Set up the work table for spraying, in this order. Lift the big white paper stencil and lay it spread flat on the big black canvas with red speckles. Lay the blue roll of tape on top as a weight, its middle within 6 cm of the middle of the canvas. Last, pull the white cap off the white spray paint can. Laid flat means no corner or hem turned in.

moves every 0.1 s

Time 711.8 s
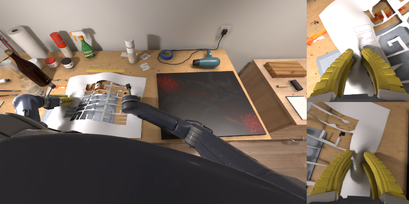C559 R464675357490579561599500515026e547640286 L354674359519578559595501469018e379643248 E515559

R502507500500500500490 L501508499499500500493
R502507500500500500490
hold
R501507500
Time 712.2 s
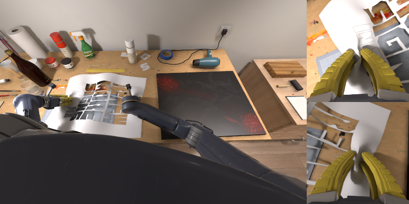C559 R464675357490578561599500516016e548641286 L354674359519579559595501469014e379643248 E515559

R501503500 L501505500
R500495500499501500496 L502497500500500499508
R500482501 L503485500e496497499
R501468501500500500500 L504470501500500500490e489492499
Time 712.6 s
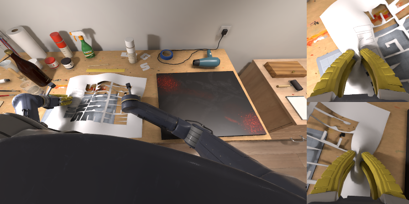C559 R464673357490579561599500515014e547640286 L354673359519579558595500469014e379643247 E515559

R505458501 L506459501500500500497e481487499
R510453502 L511453502e477483499
R516453503 L516454503e478482501
R522458505 L521458505500501500496e480484503
